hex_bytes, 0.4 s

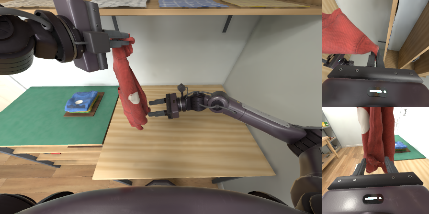R -44 381 309, -98 21 -1, -1 0 100, 55. L -97 100 313, 50 26 83, 13 -97 22, 4. Base. Head 0 50. Camera 1488, 0 77 64, 100 0 0

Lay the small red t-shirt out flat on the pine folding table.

81F8098F08008008007F5800800800800800800FD5800800800800800
